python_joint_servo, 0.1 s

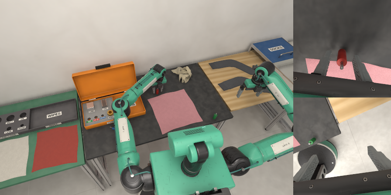R joints 144 80 -113 107 -72 116 -145, 429 -501 233, -1 0 -100, -10 -100 0, 110. L joints 91 5 -87 57 89 -94 59, 718 -11 34, 0 1 -100, 13 -99 -1, 48. Torso joints 452. Base. Camera -169 224 1142, 60 -10 -79, -17 -98 0
right.servo_j([2.507, 1.398, -1.974, 1.861, -1.259, 2.026, -2.539])
right.gripper.move(0.110)
left.servo_j([1.594, 0.091, -1.513, 0.992, 1.552, -1.640, 1.030])
left.gripper.move(0.048)
torso.move(0.452)
base.move(0.000, 0.000, 0.000)

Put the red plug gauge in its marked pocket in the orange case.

left.servo_j([1.594, 0.089, -1.513, 0.987, 1.553, -1.642, 1.027])
left.gripper.move(0.012)
